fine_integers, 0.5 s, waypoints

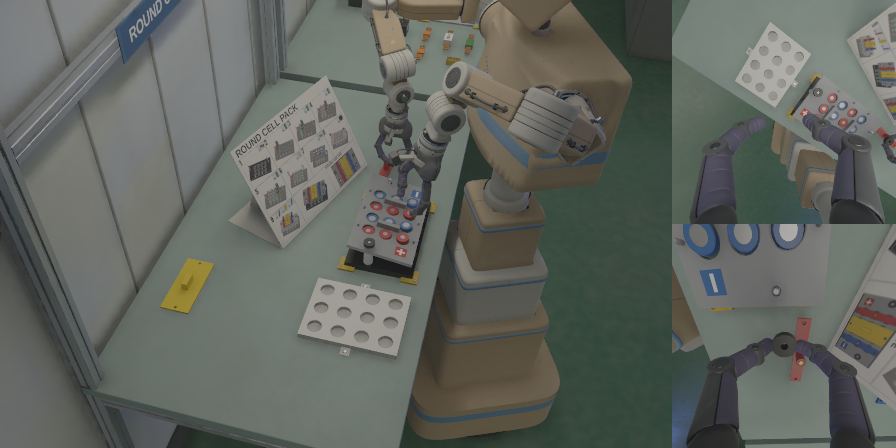R 294 -141 112, -1 0 -100, 87 -49 0, 22, tips 0 -19 145, 0 20 146. L 361 260 334, 24 0 -97, 22 -97 6, 43, tips 0 30 146, 0 -30 146. Base. Camera 685 1331 1369, -11 -70 -71, -99 15 0
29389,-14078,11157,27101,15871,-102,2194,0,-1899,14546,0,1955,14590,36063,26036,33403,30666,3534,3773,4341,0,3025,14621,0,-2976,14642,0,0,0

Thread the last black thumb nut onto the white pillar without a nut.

30812,-10257,11572,24697,19485,13,730,0,-352,13966,0,-315,13712,36064,26092,33388,30664,3530,3769,4304,0,3013,14546,0,-2955,14649,1,1,3
